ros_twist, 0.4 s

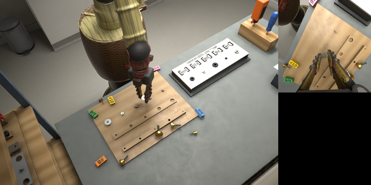R 495 -54 68, 0 -1 -100, 77 63 0, 24. Base. Camera 1026 -256 891, -55 19 -81, 45 89 -9

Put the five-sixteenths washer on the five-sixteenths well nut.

twist: {linear: {x: 0.015, y: 0.233, z: 0.034}, angular: {x: 0.02, y: 0.01, z: 0.83}}
gripper: {position: 0.022}
cmd_vel: {linear: {x: 0.000, y: 0.000}, angular: {z: 0.000}}
